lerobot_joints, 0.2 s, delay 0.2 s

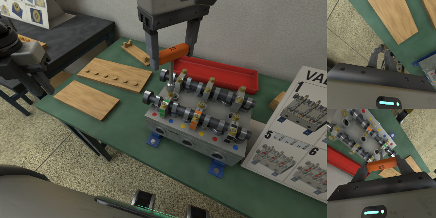R joints 127 0 -107 84 -50 80 28, 378 68 281, -1 0 -100, -74 68 0, 76. L joints 81 96 -75 125 -86 94 -126, 300 400 172, 0 0 -100, 43 -90 0, 20. Torso joints 376. Base. Head 14 53. Camera 112 18 461, 58 15 -80, 25 -97 0
{"right_j1.pos": 127.3, "right_j2.pos": 0.1, "right_j3.pos": -106.8, "right_j4.pos": 84.4, "right_j5.pos": -50.3, "right_j6.pos": 80.4, "right_j7.pos": 27.7, "right_grip.pos": 69, "left_j1.pos": 80.9, "left_j2.pos": 96.3, "left_j3.pos": -74.9, "left_j4.pos": 124.6, "left_j5.pos": -85.8, "left_j6.pos": 94.2, "left_j7.pos": -125.9, "left_grip.pos": 18, "t1.pos": 376.3, "forward.pos": 0.0, "left.pos": 0.0, "turn_left.pos": 0.0, "pan.pos": 14.5, "tilt.pos": 53.4}

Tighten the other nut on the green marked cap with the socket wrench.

{"right_j1.pos": 125.9, "right_j2.pos": 0.3, "right_j3.pos": -106.2, "right_j4.pos": 83.7, "right_j5.pos": -51.9, "right_j6.pos": 81.2, "right_j7.pos": 20.8, "right_grip.pos": 60, "left_j1.pos": 80.9, "left_j2.pos": 96.3, "left_j3.pos": -74.9, "left_j4.pos": 124.6, "left_j5.pos": -85.8, "left_j6.pos": 94.2, "left_j7.pos": -125.9, "left_grip.pos": 18, "t1.pos": 376.4, "forward.pos": 0.1, "left.pos": 0.0, "turn_left.pos": 0.0, "pan.pos": 14.4, "tilt.pos": 53.3}
